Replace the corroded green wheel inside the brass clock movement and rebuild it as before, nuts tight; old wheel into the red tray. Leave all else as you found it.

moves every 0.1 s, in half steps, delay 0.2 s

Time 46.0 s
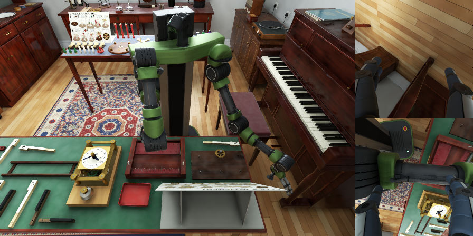C546 R465637434500600501535501406126t500425646i512574647m488574647e472660379 L665788387531588464472545585126t500575645i512426647m488426647e598723460

R493502502 L498498503
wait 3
L497500500
hold
R495500494500496503500
R491494488501490508500
R491488478503482517500
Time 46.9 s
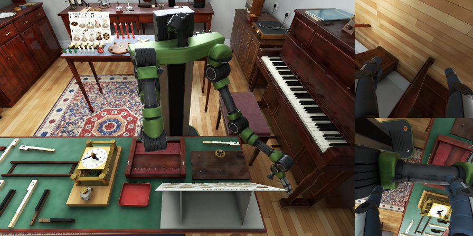C546 R465637435499600501535501406126t500426646i512574647m488574647e472660379 L665788387531588464472545585126t500575645i512426647m488426647e598723460

R490482470501474526500
R492478460499468529500
R496476455497466530500
R501474448496464529500
R506474445496462529500
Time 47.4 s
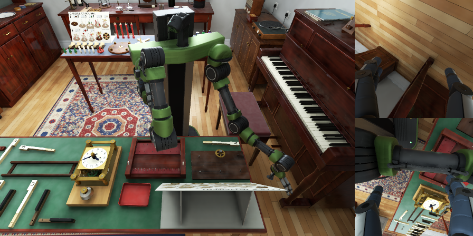C546 R464633430486599500548507413126t500425646i512574647m488574647e483660381 L665788387531588464472545585126t500575645i512426647m488426647e598723460

R512476447494464525500
R516480452493468522500
R513486465494478515500
hold
R500498490
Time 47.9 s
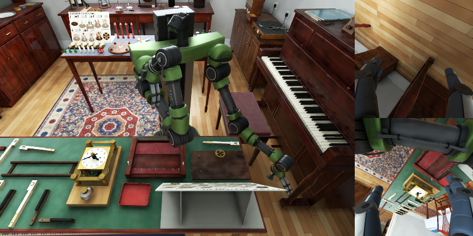C546 R466628419469595492565515426126t500425646i512574647m488574647e499661388 L665788387531588464472545585126t500575645i512426647m488426647e598723460

hold
hold
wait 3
R493504500
hold
R493506500
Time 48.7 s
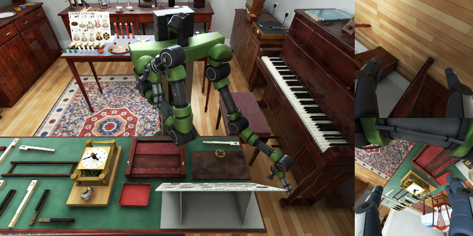C546 R467627417466594489568516428126t500425646i512574647m488574647e503662390 L665788387531588464472545585126t500575645i512426647m488426647e598723460

hold
hold
R496502499
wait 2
R496500499 L499496502
R496494499e545490526 L499490502e514484498
R496486499e545482526 L499482502e512474497
